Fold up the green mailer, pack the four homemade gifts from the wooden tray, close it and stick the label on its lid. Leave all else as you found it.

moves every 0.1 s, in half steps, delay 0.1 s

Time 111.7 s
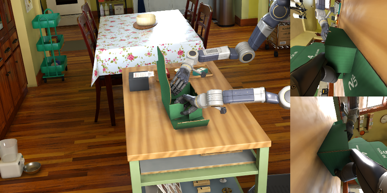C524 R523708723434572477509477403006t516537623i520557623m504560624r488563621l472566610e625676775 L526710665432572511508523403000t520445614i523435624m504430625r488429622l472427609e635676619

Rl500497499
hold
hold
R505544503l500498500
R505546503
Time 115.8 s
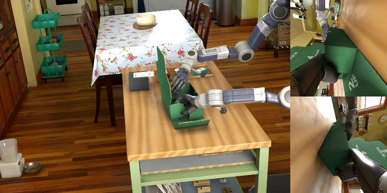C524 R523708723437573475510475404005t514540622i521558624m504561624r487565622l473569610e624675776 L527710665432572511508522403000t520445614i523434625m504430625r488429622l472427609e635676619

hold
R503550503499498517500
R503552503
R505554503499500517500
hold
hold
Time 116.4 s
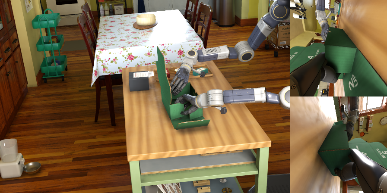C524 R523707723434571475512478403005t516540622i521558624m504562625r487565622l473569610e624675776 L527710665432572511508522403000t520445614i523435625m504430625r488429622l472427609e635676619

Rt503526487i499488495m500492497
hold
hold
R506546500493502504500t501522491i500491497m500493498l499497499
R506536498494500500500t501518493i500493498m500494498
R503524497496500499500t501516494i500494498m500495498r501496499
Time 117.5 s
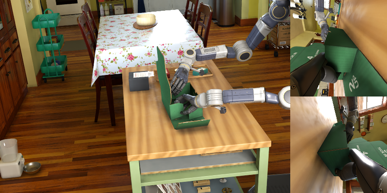C524 R523708723439575475512477403006t514540623i521559624m504562625r488565622l473569609e622674776 L526710666432572511508522403000t520445614i522434625m504430625r488429622l472427609e635676619

Rt502515494i500495498m500496498
R504514499499498502500t503524489i499490496m500493497r500496499l500498500
R502514499499498504500t504527487i499488495m500492497
R502516499499498504500r500495498
hold
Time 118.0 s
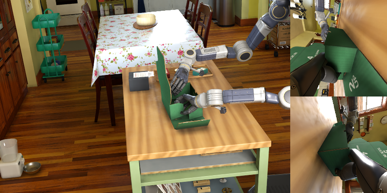C524 R523708723438574474513477404005t514540623i520558624m504561625r487565622l473569609e622674776 L526710666432572511508522403000t520445614i522434625m504430625r488429622l472427609e635676619

hold
R504518499l499498500
R504524499497500509500
R504530499495500512500
R504534499498500513500
R504538499498500513500
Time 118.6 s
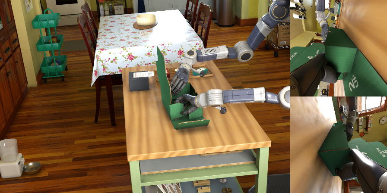C524 R523708723437573474512476404005t515540623i520558624m504561625r487565622l472569610e623675776 L527710666432572511508522403000t520445614i522434625m504430625r488429622l472427609e635676619

hold
R504538499500498515500
hold
hold
hold
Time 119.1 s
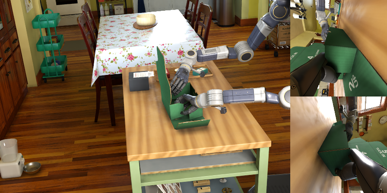C524 R523708723437573474511476404005t515540623i521558624m504562625r488565622l473569609e623675776 L527710665432572511508522403000t520445614i522435625m504430625r488429622l472427609e635676619

Rt503521490i500492497m501494497r501496499l500497499 Lt501494496
Rt503518493i500494498m500495498
R504542499t502515494i500495498m500496498r500497499
R506546498498498513500t502513495i500496498r500497499l500498500
R506550498t502511496i500497499
R504552499t502510497m500497499l500499500
Ri500498500r500497499
Rt502509497
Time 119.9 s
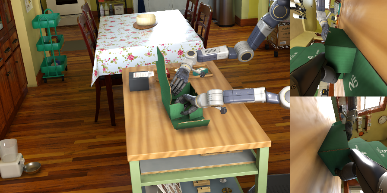C524 R523708723436573473511475404006t515539623i521559624m504562625r487565622l473570609e623675775 L527710665432572511508522403000t520446614i522435625m504430625r488429622l472427609e635676619

Rl499499500
Rt501508497
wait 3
Rr500498499
R506554498
R506556498
R506558498
R506560498
R506560498499498511500
hold
hold
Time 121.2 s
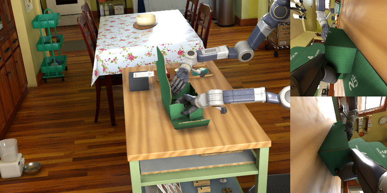C524 R523708723436572474512476404006t515539623i521559624m504562625r487566622l473570609e623675775 L527710665431572511508523403000t520446614i522435625m504430625r488429622l472427609e635676619

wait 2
R506544498500498506500t501507498i499499499 Lt501495497i499510497
R504530499502496501500t501506498m500498499r500499500
R504518499502494501500i500499500
R502508499
R501506498500498506500t502505499 L498512501500500500500
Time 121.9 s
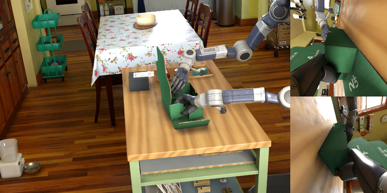C524 R523708723440576474512477403007t513540623i521560624m504562625r487566622l472570609e622674776 L526710666432572511508522403000t520446614i522435625m504430625r488429622l472427609e635676619

R501506498499498504500r500498499 L500510500501500498500t500497499i499508498
L500510500499500498500
R502508499 L498510501499500498500
Rr500499500
hold
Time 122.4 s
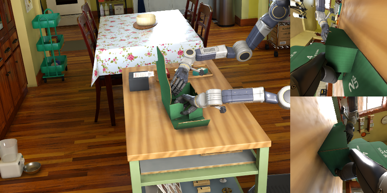C524 R523708723439575474513477403007t514539623i521560625m504562625r487565621l472570609e622674776 L526710666434574512508523403000t520446614i522434625m504430625r488429622l472427609e635676618

hold
R500500500500500500500
hold
hold
Rt500506498
hold
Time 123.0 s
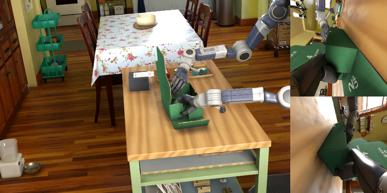C524 R523708723439575474513478403007t514539623i521560625m504562625r487565622l472570609e622674776 L526710666434574512508523403000t520446615i522434625m504430625r488429622l472427609e635676618

Rt500504499m500498500
Rt500501500i500499500m500499500r500499500
Rt500499500i500501500m500501500r500501500l500501500
Rt500498500i500503500m500503500r500503500l500503500
Rt500497500i500504500m500504500r500504500l500504500
Rt500495500i500505500m500504500r500505500l500505500
Rt501491500i500506500m500505499r500503500l500503500
Ri500505500m500503499r500499500l500499500
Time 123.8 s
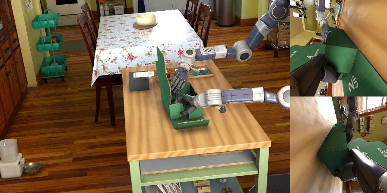C524 R523707723439575474513477404016t514535624i521565625m504567626r487570622l472574609e622674776 L526710666434574512509523403000t520446615i522434625m504430625r488429622l472427609e635676618

Rt501494501i500504500m500501500r500497500l500495500
hold
Ri500498500
Ri500497500r501497499
hold
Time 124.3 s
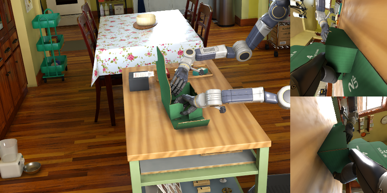C524 R523707723439575474513477404028t515527625i521569625m504570626r487570622l472571609e622674776 L526710666434574512509523403000t520446615i522434625m504430625r488429622l472427609e635676618

R502502499
R503500497501500502500m500499500r500497499
R503496497m500498500
R502494499
hold
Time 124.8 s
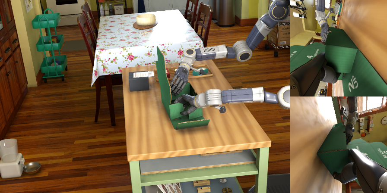C524 R523707723439575474514477404027t515527625i521568625m504568626r488568621l473570609e622674776 L526710666434574512509523403000t520446615i522434625m504430625r488429622l472427609e635676618

R500496500i500499500
hold
hold
Rt500502500m500498500r500499500l500499500
R500500500504500501500t500506500m500494500r500501500l500495500
R499500498509500502500m500499500l500495500 L500508500499500498500
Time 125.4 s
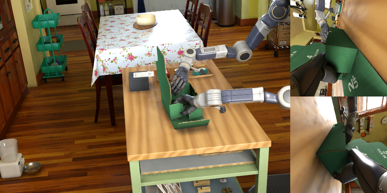C524 R523706723439575474514477404026t515527625i521568625m504568626r488567621l473570609e622674776 L526710666434574512509523403000t520446615i522434625m504430625r488429622l472427609e635676618

R499500498507500502500t500506499m500500499l500495500
R501502498504500501500t500506499l500495500
Rt500505500l500495500
Rt500499500l500500499
Rt501511496i499494499m500497499r500499500l501501500
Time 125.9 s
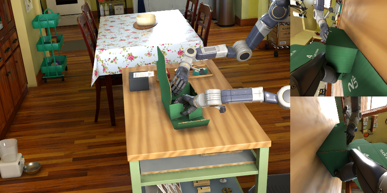C524 R523707722438575478514483402018t515534625i521567625m504567625r488568621l472563610e622674776 L526711666435575512509523403000t520446615i522434625m504430625r488429622l472427609e634675618

R500500500t503523490i499488497m500493498r500498500
Rt504530486i499484495m501491497r500497499l500498500
Rt504525488i500489496r500497499l500496499
Rt503523489m500495498r500497499l500494499
Rr500498500l500494499
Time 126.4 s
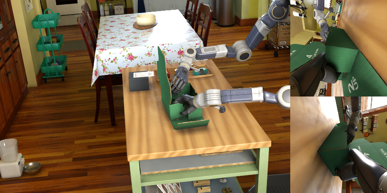C524 R523707723438576478514483402005t516541622i521559623m505562624r488565620l473565609e622674776 L526711666435575512509523403000t520446615i522434625m504430625r488429622l472427609e634675618

Rm500495498
Rt503524489l500494499
Rr500498500
R502500499494502500500
R502504501489502499500
R502504501489502499500r500497499
R504504501i499492498
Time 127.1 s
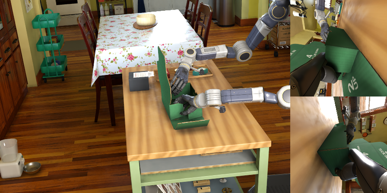C524 R523707723438575476514480403005t515541622i521559623m504562624r487564621l473566610e622674776 L526711666435575512509523403000t520446615i522434625m504430625r488429622l472427609e634675618

Rl500492498
R502504501
Ri500493497
Rt504523489
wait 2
R502508501i500493498m500494498r501496499
R502512501
R502514501t505523489
R502514501l500492499
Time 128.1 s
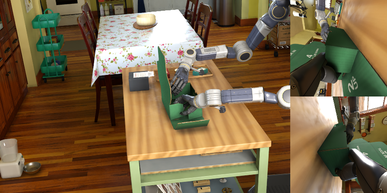C524 R523707723438575475513479403005t514541622i521559624m504561624r488564621l472567609e622675776 L526711665435575512509523403000t520446615i522435625m504430625r488429622l472427609e634675618

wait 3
Rl501491498
hold
Ri500494498
hold
Rt506522490
Rt501504500i499490497m500493501r500508500l496507500
Rt504517494i499488495m501488494r501509500l498507501
Rr502509500l498509500
Rr501510500l501506500
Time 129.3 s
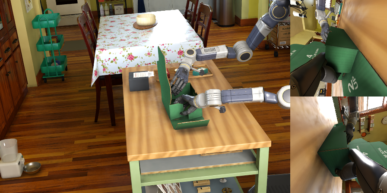C524 R523707723439575475513478403004t514540623i521558624m504560625r488571621l470573610e623675776 L526711666435575512509523403000t520446615i522435625m504430625r488429622l472427609e634675618

Rr499510500l501504500
Rt504517494r499509500l500501501
Rl499501501
Rr500502500l499502500
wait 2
R502518501
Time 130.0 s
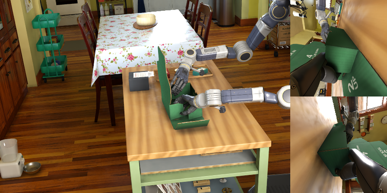C524 R523707723439575475512478403004t514540623i521558624m505561624r488584621l470579610e623675776 L526711666435575512509523403000t520446615i522435625m504430625r488429622l472427609e634675618

R502522501499500502500
R502522501
hold
R502522501
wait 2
R502530501502500506500
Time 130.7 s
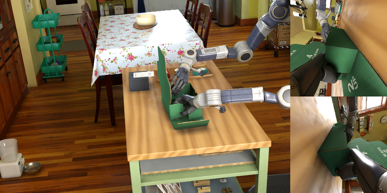C524 R523708723438574474512477403004t514540623i521558624m505561624r488584621l470580610e623675775 L526711665435575512509523403000t520446615i522435625m504430625r488429622l472427609e634675618

R504536501501500510500
R504536501
R504538501502498506500
hold
hold
hold
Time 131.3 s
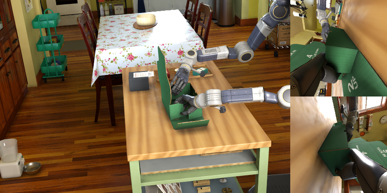C524 R523708723437573475511476403004t513540623i521558624m505561624r488584621l470580610e623675775 L526711665435575512509523403000t520446615i522435625m504430625r488429622l472427609e634675618

R504518501503498503500t503510497i500493498m500493497l501499500
R502504501506496498500
R502498499505494496500
R500496500506496492500i499492497 Lt500497499i500506498
R499500498508496485500
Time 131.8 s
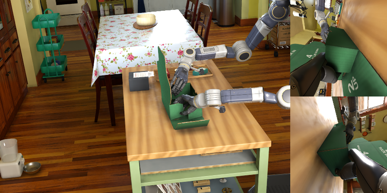C524 R523707723442578476513479403005t514540624i522559624m504561624r488584621l471579610e622674776 L526711666435575512509523403000t520446615i522435625m504430625r488429622l472427609e634675618

R499504498509496481500t501507498i499495498m500496498 L502506501t500498499
R499506498509496481500
R500508500506496486500
R500508500504498493500
hold
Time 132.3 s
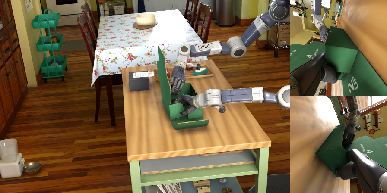C524 R523708723454587479513484402005t513540624i521559624m504561624r488584621l471579610e614668775 L526711666435575512509523403000t520446615i522434625m504430625r488429622l472427609e634675618

hold
Rl500502500
hold
R502506501499500498500
R502506501498500499500l499502500
R501506502493500498500
R501506504487500498500
R501504504485500498500
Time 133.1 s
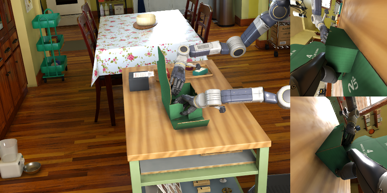C524 R523708723456587478513481403006t512540624i521559624m504561624r488584621l470582610e613667775 L526711666435575512509523403000t520446615i522434625m504430625r488429622l472427609e634675618

R500504506485500498500
R501504504489500499500
R501504504496500499500
hold
hold
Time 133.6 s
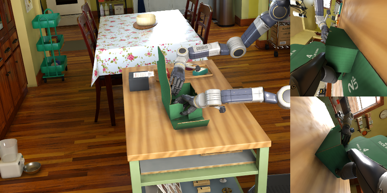C524 R523708723457584468513471405006t512540624i521559624m504562624r488584621l470582610e614668774 L526711666435575512509523403000t520446615i522434625m504430625r488429622l472427609e634675618

hold
R500506500508500500500
R502510499515500500500
R501512498516500499500
R501512498515500500500e491490505
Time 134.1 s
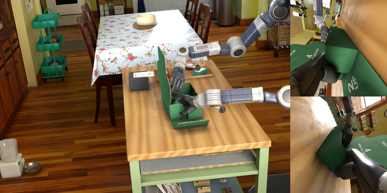C524 R523709723456586474512477403006t512540624i521559624m504562624r488584621l470582610e613667775 L526711666435575512509523403000t520446615i522434625m504430625r488429622l472427609e634675618

R502510499511498501500e493492504
R500508500506500500500
R500508500504500499500
hold
hold
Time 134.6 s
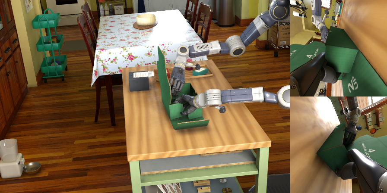C524 R523709723457588480513484402005t512540624i521559624m504561624r488584621l470582610e612666775 L526711666435575512509523403000t520446615i522434625m504430625r488429622l472427609e634675618

R502506501t506522490i500487495m500506499r499500501l503504499
Rt507523489m501506499
Rm501506499
Rt506520490i499486494m501507499l501502500
Rt505519491m500509500
Rm499510501l500502500
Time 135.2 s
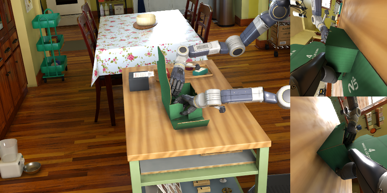C524 R523709723456588480512484402007t513543623i522560624m505569622r487584622l473587609e612666775 L526711666435575512509523403000t520446615i522434625m504430625r488429622l472427609e634675618

hold
hold
hold
R504504501491498498500
R505502503482498497500
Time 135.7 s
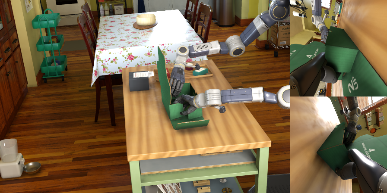C524 R522710723456588480512484402012t513543622i523560624m504578623r487584622l473589609e612666775 L526711666435575512509523403000t520446615i522434625m504430625r488429622l472427609e634675618

R503500503482500497500
R503498503485500498500
R503498503487498500500
R504498505489498499500
R504496505491496498500i498487495
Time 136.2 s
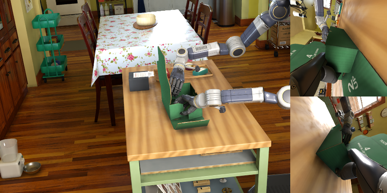C524 R523710723458585469511471405013t513541623i523559624m504578623r487584622l473589609e613667775 L526711666435575512509523403000t520446615i522434625m504430625r488429622l472427609e634675618

Rt506521490
R503498503494496500500
Ri499488495
hold
hold
R505498503502498506500
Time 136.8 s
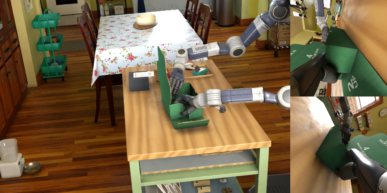C524 R522709723458585468511470405013t513541623i523559623m504578623r487584622l473589609e613667774 L526711666435575512509523403000t520446615i522434625m504430625r488429622l472427609e634675618

R506498500508498512500
R508500500508498512500
R506502498505500511500
R505508496503500510500
R505514496502498508500
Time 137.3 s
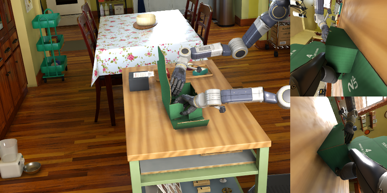C524 R523709724450583475511478403012t515542622i523560624m504578623r487584622l473589609e616670776 L526711666435575512509523403000t520446615i522434625m504430625r488429622l472427609e634675618

R505518496502498506500
hold
R505520496
R505520496502498506500
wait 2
R505524496502498508500
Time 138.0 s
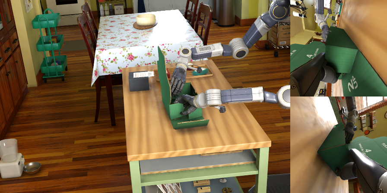C524 R523709724450583475512478403012t514542622i523560624m504578623r487584622l473589609e617670775 L526711666435575512509523403000t520446615i522434625m504430625r488429622l472427609e634675618

R505528496501500510500
R505532496
R505534496503498510500
hold
hold
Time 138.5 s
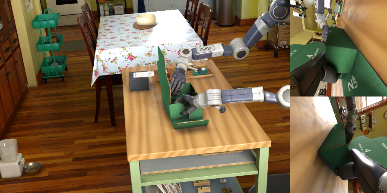C524 R523709724448582475511477403012t515542622i523560624m504578623r487584622l473589609e617671775 L526711666435575512509523403000t520446615i522435625m504430625r488429622l472427609e634675618

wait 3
R508540498503498511500
R508544500
R508548500503498511500
R510550499
R510550499504498513500
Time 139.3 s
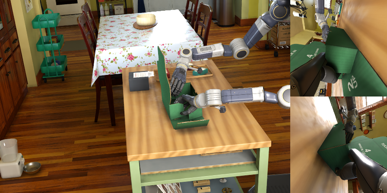C524 R523710724448582475510477403012t514543622i523560624m504578623r487584622l473589609e617671775 L526711666435575512509523403000t520446615i522435625m504430625r488429622l472427609e634675618

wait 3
R508550500
hold
hold
R508554500
R510560499503498516500
R510562499
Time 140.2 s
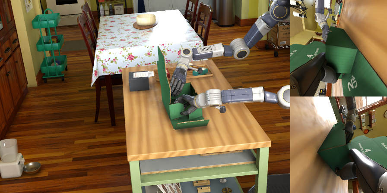C524 R523710724448582475510477403012t514543622i523560624m504578623r487584622l473589609e617671775 L526711666435575512509523403000t520446615i522435625m504430625r488429622l472427609e634675618

R510564499505496515500
hold
R508560500
hold
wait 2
R507548496503494511500t503509496i499493498 Lt500499499i500503499
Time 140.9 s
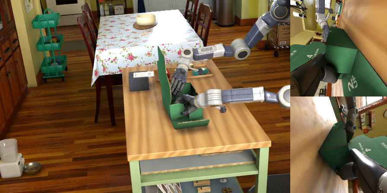C524 R523710724447581476509477403011t513544621i524561624m504578623r487584622l473589609e618671775 L527710666434575512509523403000t520446615i522435624m504430625r488429622l472427609e634675618

R508538493505494509500t500499500i500499500 Lt500499500i500500501
R508524491502494508500i500501500m500499500r500499500l500499500 Lt500502500i500498500m500498500r500498500l500498500
R506514492502496508500t501501500i500500499m500497500r500497500l500497500 L500504500t500503501i500498500m500497500r500497500l500497500
R506510492502496508500i500499500m500495500r500495500l500496500 L508490500t500505501i500497499m500495500r500495500l500495500
Rm500494500r500493500l500495500 L519470501500500500500t498517505i500492500m500492500r500492500l500493500
